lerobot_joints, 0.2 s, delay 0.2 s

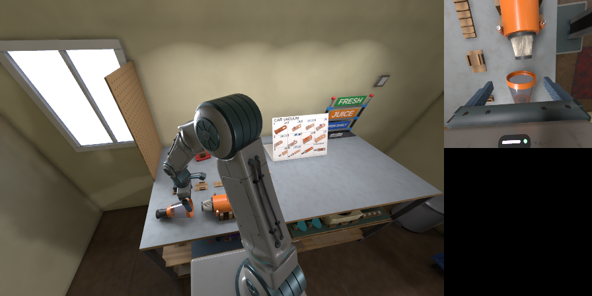R joints -25 24 12 120 -14 40 -42, 408 220 904, 0 -10 -100, -100 3 0, 110. Torso joints 507. Base. Head -10 40. Camera 7 137 1528, 75 -13 -64, -17 -99 0
{"j1.pos": -24.9, "j2.pos": 24.4, "j3.pos": 11.5, "j4.pos": 120.5, "j5.pos": -14.3, "j6.pos": 39.8, "j7.pos": -41.7, "grip.pos": 100, "t1.pos": 507.0, "forward.pos": 0.0, "left.pos": 0.0, "turn_left.pos": 0.0, "pan.pos": -9.8, "tilt.pos": 40.2}

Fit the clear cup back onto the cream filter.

{"j1.pos": -29.4, "j2.pos": 28.2, "j3.pos": 9.9, "j4.pos": 117.4, "j5.pos": -17.7, "j6.pos": 42.1, "j7.pos": -36.5, "grip.pos": 100, "t1.pos": 507.0, "forward.pos": -0.1, "left.pos": 0.0, "turn_left.pos": 0.0, "pan.pos": -9.9, "tilt.pos": 40.1}
